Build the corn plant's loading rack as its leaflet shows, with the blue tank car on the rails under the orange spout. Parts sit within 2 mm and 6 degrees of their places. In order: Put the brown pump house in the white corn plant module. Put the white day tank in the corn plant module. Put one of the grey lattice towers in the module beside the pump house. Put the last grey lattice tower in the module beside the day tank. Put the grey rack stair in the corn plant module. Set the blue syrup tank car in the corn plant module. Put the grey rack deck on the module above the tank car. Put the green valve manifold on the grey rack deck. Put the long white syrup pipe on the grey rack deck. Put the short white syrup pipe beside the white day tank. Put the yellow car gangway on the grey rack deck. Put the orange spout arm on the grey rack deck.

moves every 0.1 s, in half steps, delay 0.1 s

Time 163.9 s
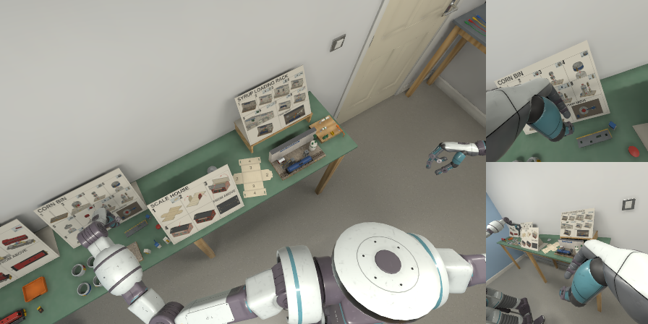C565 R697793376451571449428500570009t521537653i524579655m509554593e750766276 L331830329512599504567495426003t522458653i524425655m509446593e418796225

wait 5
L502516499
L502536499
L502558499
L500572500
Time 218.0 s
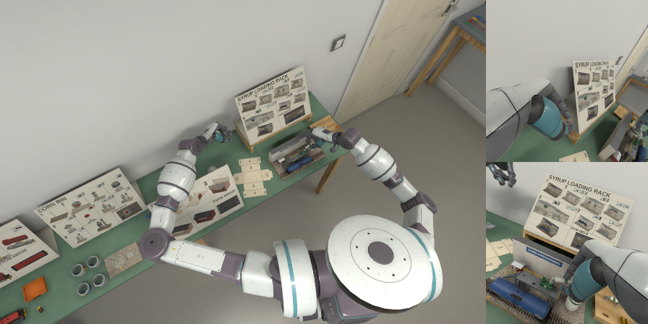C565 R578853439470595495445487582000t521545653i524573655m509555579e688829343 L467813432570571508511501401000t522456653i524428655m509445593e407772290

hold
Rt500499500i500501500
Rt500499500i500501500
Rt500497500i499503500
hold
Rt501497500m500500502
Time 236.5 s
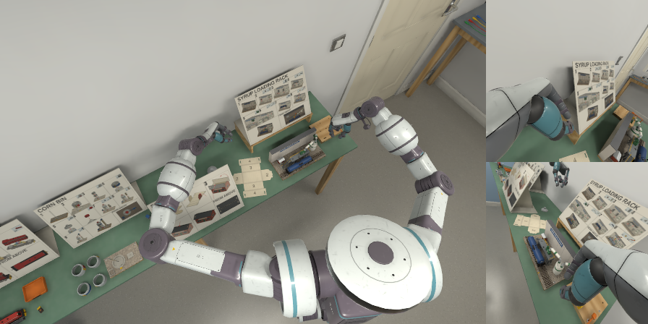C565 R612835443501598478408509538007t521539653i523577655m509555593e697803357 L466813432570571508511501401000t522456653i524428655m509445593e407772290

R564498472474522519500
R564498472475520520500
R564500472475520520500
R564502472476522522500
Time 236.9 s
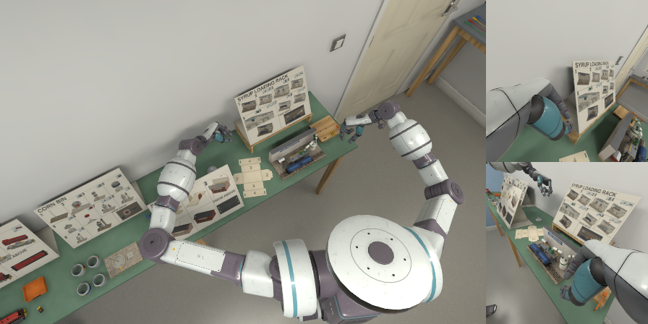C565 R624834436483591462414505551007t521539653i523577655m509555593e706804348 L466813432570571508511501401000t522456653i524428655m509445593e407772290

R564500470476522522500
R562500471478520523500
R558500473480518522500e538498448
R549502476483516518500
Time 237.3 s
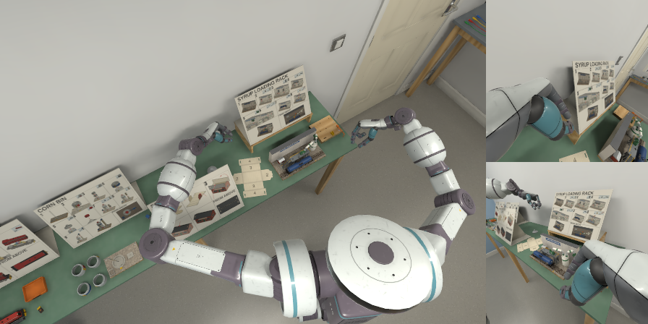C565 R636833430463580452422502563007t521539653i523577655m509555593e714805337 L467813432570571508511501401000t522456653i524428655m509445593e407772290

R536502483487512514500
R521502489491506509500
hold
R500500500
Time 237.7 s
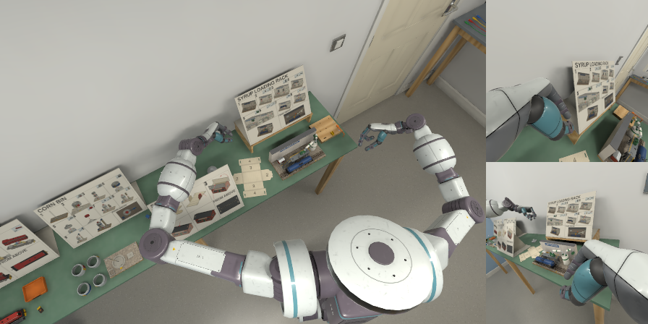C565 R644833426451571449428500569007t521539653i523577655m509555593e719805330 L467813432570571508511501401000t522456653i524428655m509445593e407772290

hold
hold
L502500499
L505502497
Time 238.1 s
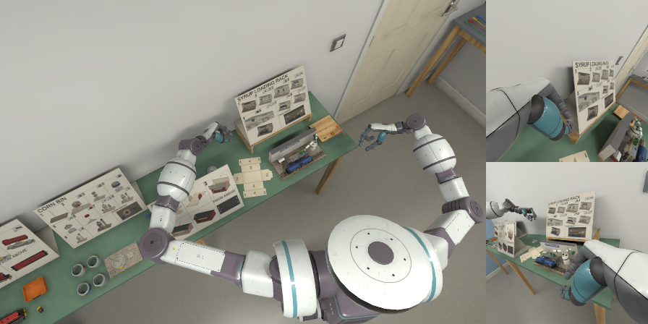C565 R644833426451571449428500569007t521539653i523577655m509555593e719805330 L466813432570571508511501401000t522456653i524428655m509445593e407772290

L512506493497500504500e500504500
L522510490497500506500e501510497
L531512486499498510500e503516496
L534512484499496512500e501516493
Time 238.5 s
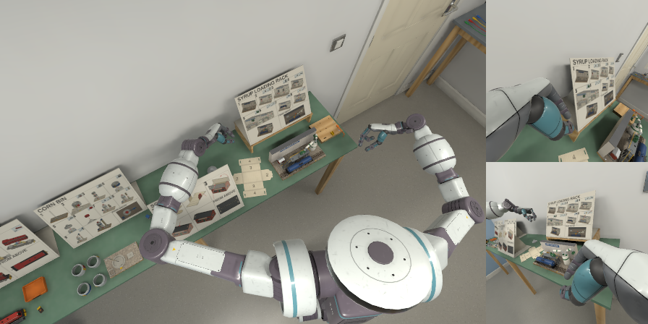C565 R643833426451571449428500569007t521539653i523577655m509555593e719805330 L470815431568573507511499401000t522456653i524428655m509445593e407773290

L538512482499496512500e501518493
L540510481499494512500e503522494
L539500484504492512500e502520492
L535496486507492512500e503520489
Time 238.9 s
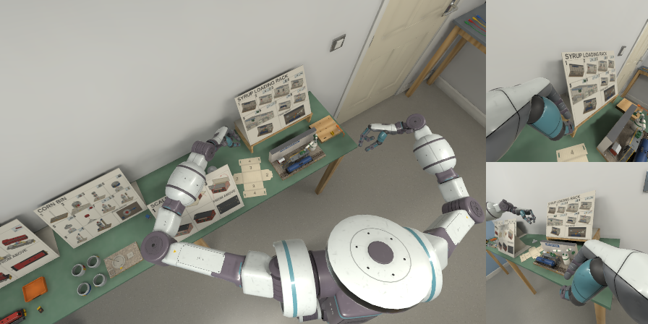C565 R644833426451571449428500569007t521539653i523577655m509555593e719805330 L477816428562578510515501401000t522456653i524428655m509445593e408777289

L533500485508490511500e501522490
L528486489510490510500e501518490
L522486490509490509500e502516492
L520484494509492504500e502514492
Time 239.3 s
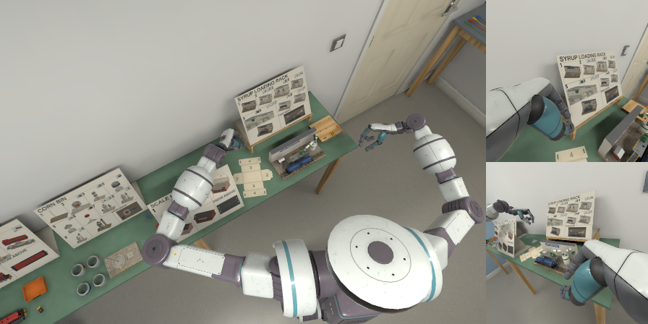C565 R644833426451570449428500569007t521539653i523577655m509555593e719805330 L483816425554582518521508403000t522456653i524428655m509445593e408781286

L513486495508494502500e501510493
L509496495e500508496
L504496498503498501500
hold
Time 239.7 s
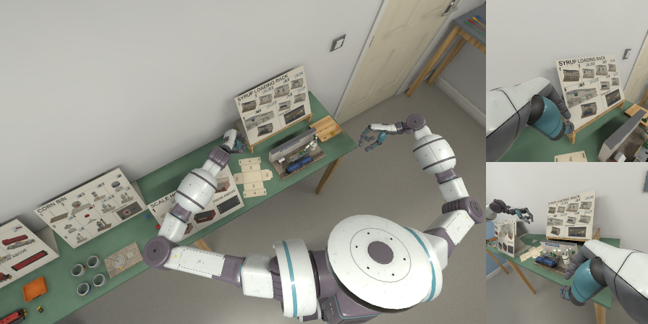C565 R644833426451571449428500569007t521539653i523577655m509555593e719805330 L485813425552582524525513404000t522456653i524428655m509445593e408783285

L500502500
hold
hold
L510508497500498504500t499504500i499496500
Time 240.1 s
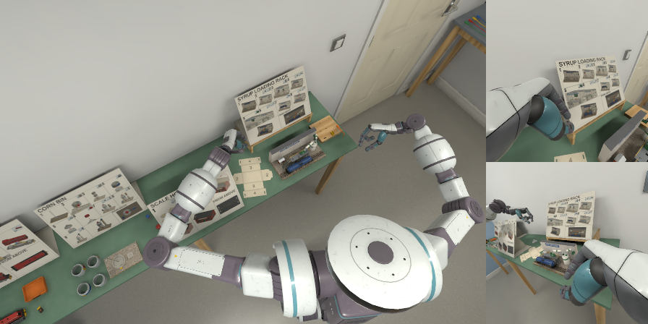C565 R644833426451571449428500569007t521539653i523577655m509555593e719805330 L485813425552582525525513404000t522456653i524428655m509445593e408783285

L524520489502496508500t500507500i499493500
L544536481502492512500t500509500i499490500
L559548475503488519500t500507500i499493500
L571558471503484523500
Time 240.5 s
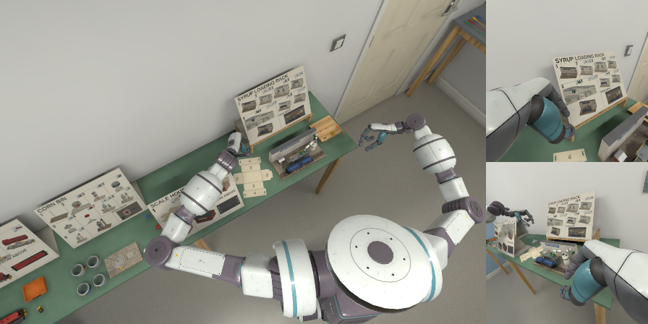C565 R644833426451571449428500569007t521539653i523577655m509555593e719805330 L492820421543586528529517406012t522465653i523419655m509445593e410789287

L578564467505482527500
L580566466507482526500
L582566467507482526500
L580568468505482527500e567592548
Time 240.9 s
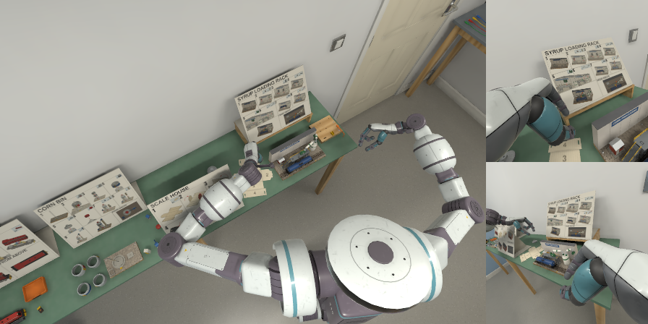C565 R644833426451571449428500569007t521539653i523577655m509555593e719805330 L505831416527590535536525410014t521466653i523418655m509445593e416801291

L582568467504482528500e576592552
L582568467504482528500e586594549
L584572466504482528500e593598546
L582570467506482528500e599592544
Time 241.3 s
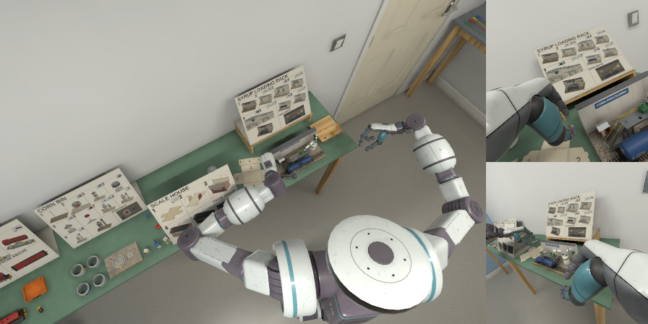C565 R644833426451571449428500569007t521539653i523577655m509555593e719805330 L521845410506591540541534416014t521466653i523418655m509445593e431820301

L582570467506482528500e603586540
L576566468504482525500e602576534
L571560471503484523500e595562529
L556550477501488520500
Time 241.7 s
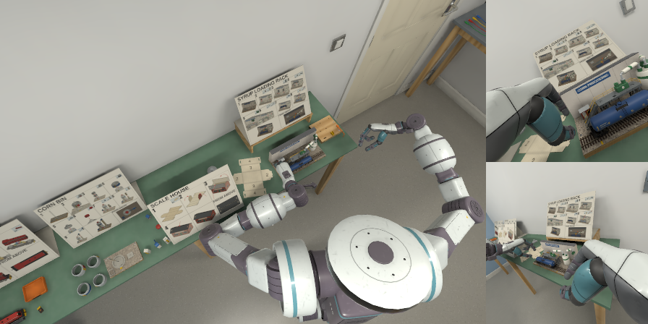C565 R644833426451571449428500569007t521539653i523577655m509555593e719805330 L537860403482588543544546423014t521466653i523418655m509445593e455840310

L542536484501492515500
L522520490500494509500
hold
L502502499
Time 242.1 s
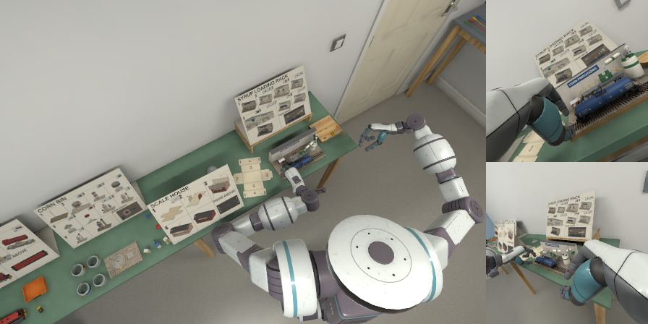C565 R644833426451571449428500569007t521539653i523577655m509555593e719805330 L542865401474587543544550426014t521466653i523418655m509445593e463845312

hold
hold
L508504502501502502500
L514508506
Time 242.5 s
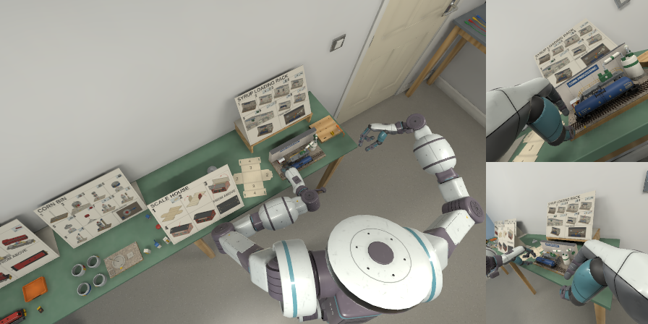C565 R644833426451571449428500569007t521539653i523577655m509555593e719805330 L542865401474587543544550426014t521466653i523418655m509445593e463845312

L514508506
L512502505
L509500504
L510500506
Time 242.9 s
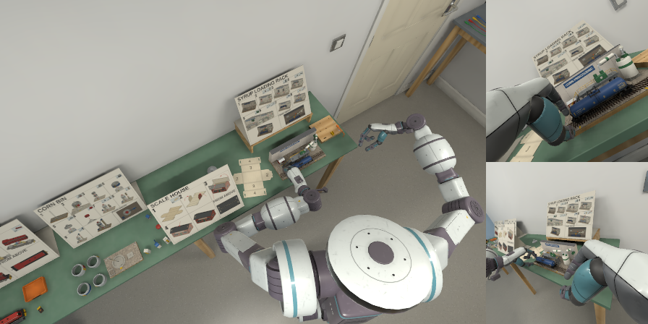C565 R644833426451571449428500569007t521539653i523577655m509555593e719805330 L545866402474586543543551425014t521466653i523418655m509445593e466846313

L507500505
L506498503
L504500503
L504500503
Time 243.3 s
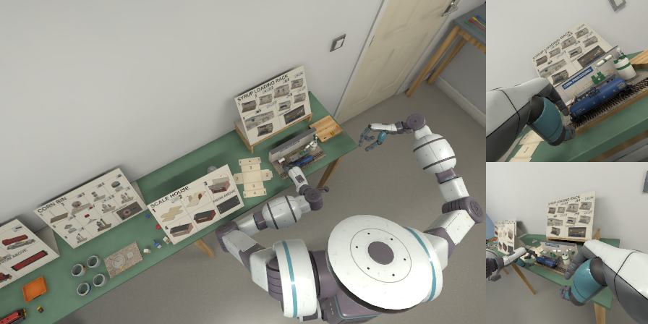C565 R644833426451571449428500569007t521539653i523577655m509555593e719805330 L547866403474586543543551425014t521466653i523418655m509445593e468846314

L504500503
L505500502e503498510
L504500503e502496508
hold
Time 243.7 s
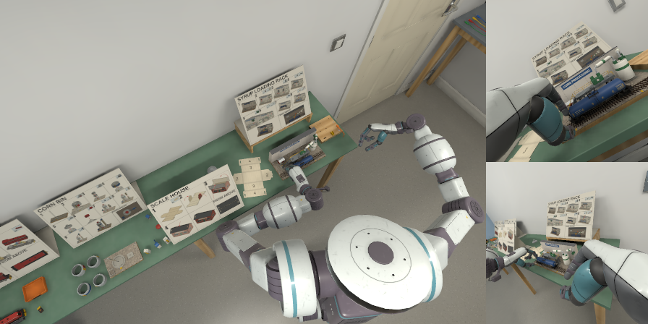C565 R644833426451571449428500569007t521539653i523577655m509555593e719805330 L548866403474586543543551425014t521466653i523418655m509445593e468846315

hold
L501502497500500500500
hold
hold
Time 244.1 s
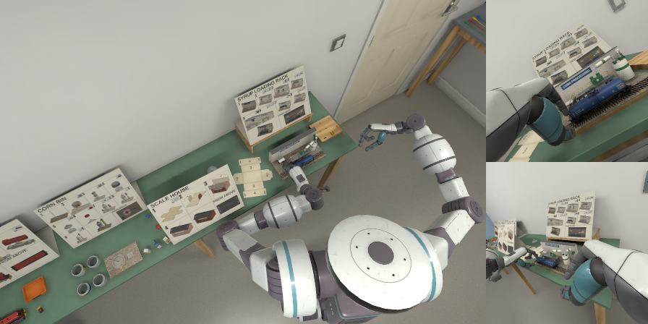C565 R644833426451571449428500569007t521539653i523577655m509555593e719805330 L548866403474586543543551426014t521466653i523418655m509445593e468846315

L501500502
L504500503
L504500503
L504500503
hold
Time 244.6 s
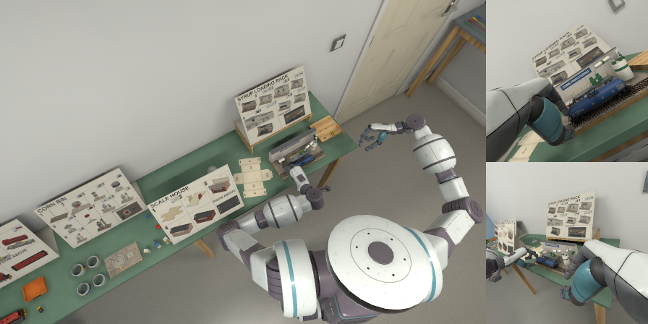C565 R644833426451571449428500569007t521539653i523577655m509555593e719805330 L548866404474586543543551426014t521466653i523418655m509445593e469846315

hold
hold
L503500501
hold
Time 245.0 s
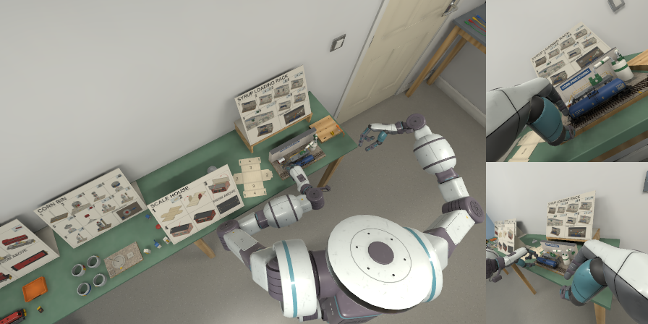C565 R644833426451571449428500569007t521539653i523577655m509555593e719805330 L548866404474586543543551426014t521466653i523418655m509445593e469846315

L503500501
hold
hold
hold
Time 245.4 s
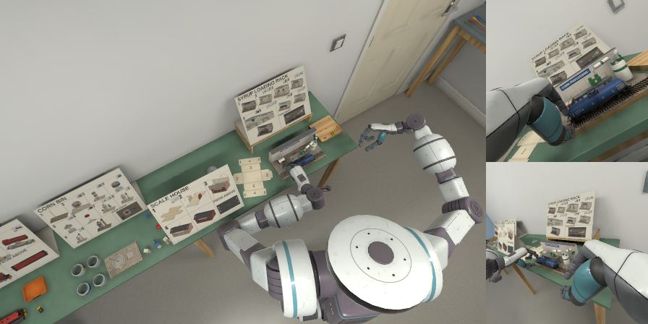C565 R644833426451571449428500569007t521539653i523577655m509555593e719805330 L549866404474586543543551426014t521466653i523418655m509445593e469846316

L496492493
L495484487
L499468482e503508489
L505460479e518522479
L510460481e526530472
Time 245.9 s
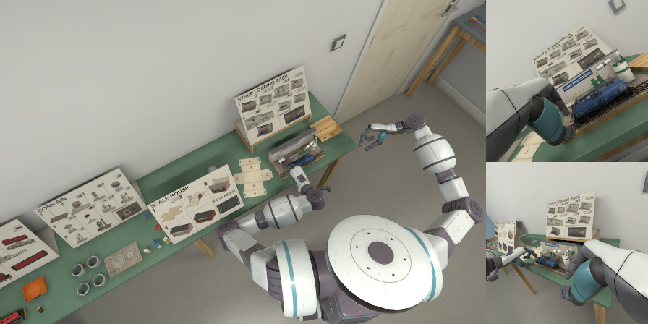C565 R644833426451571449428500569007t521539653i523577655m509555593e719805330 L548863402474586543543551425014t521466653i523418655m509445593e469846314

L508468485e529530473
L502480492e518518483
Le507508492
hold
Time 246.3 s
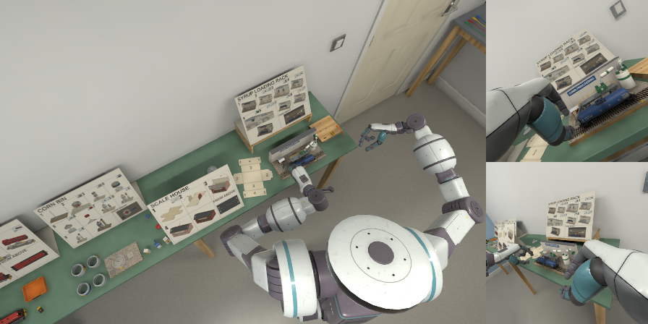C565 R644833426451571449428500569007t521539653i523577655m509555593e719805330 L550856399474586543543550425014t521466653i523418655m509445593e474852309

hold
hold
L502500499
hold
